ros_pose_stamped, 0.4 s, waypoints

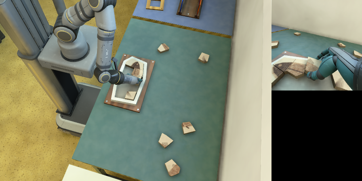R 393 -40 61, 9 57 -81, 99 -13 2, 30, tips 12 9 105, 13 66 105, 5 38 53. Base. Camera 559 -627 1025, -13 47 -87, 96 27 0
pose: {position: {x: 0.3935, y: -0.0401, z: 0.0609}, orientation: {x: -0.714, y: -0.630, z: -0.236, w: 0.194}}
gripper: {position: 0.0298}
thumb: {thumb_x: 0.0122, thumb_y: 0.0094, thumb_z: 0.1046}
index: {index_x: 0.0129, index_y: 0.0657, index_z: 0.1052}
middle: {middle_x: 0.0053, middle_y: 0.0379, middle_z: 0.0530}
base: {forward: 0.0000, left: 0.0000, turn_left: 0.000}

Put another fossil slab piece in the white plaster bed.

pose: {position: {x: 0.3928, y: -0.0402, z: 0.0506}, orientation: {x: -0.714, y: -0.632, z: -0.236, w: 0.189}}
gripper: {position: 0.0149}
thumb: {thumb_x: 0.0141, thumb_y: 0.0303, thumb_z: 0.1016}
index: {index_x: 0.0147, index_y: 0.0463, index_z: 0.1011}
middle: {middle_x: 0.0053, middle_y: 0.0380, middle_z: 0.0530}
